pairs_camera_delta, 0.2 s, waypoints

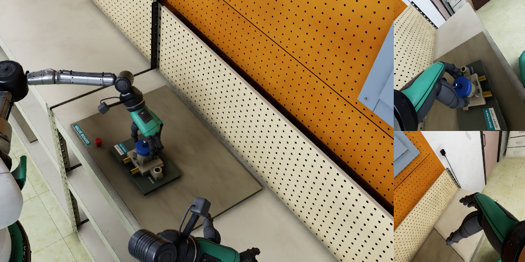R 66 207 937, 24 -19 95, 79 61 -8, 96, tips 15 -12 123, 21 106 124, 4 106 125, -13 107 122, -28 104 102. L -164 47 1497, -11 66 75, -75 -54 37, 63, tips 15 -8 124, 24 -85 125, 6 -85 125, -10 -41 65, -21 -38 58. Base. Camera 1261, 8 -67 -74

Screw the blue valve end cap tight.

R: position x=+0 y=+0 z=+0 rotation rx=+0.0 ry=+0.2 rz=+0.1 | L: position x=+2 y=+0 z=+0 rotation rx=+2.5 ry=-16.8 rz=-20.4 grip=+1 thumb thumb_x=+0 thumb_y=+0 thumb_z=+0 index index_x=+0 index_y=+0 index_z=+0 middle middle_x=+0 middle_y=+0 middle_z=+0 ring ring_x=+0 ring_y=+0 ring_z=+1 little little_x=+0 little_y=+0 little_z=+1 | base forward=+0 left=+0 turn_left=+0.0
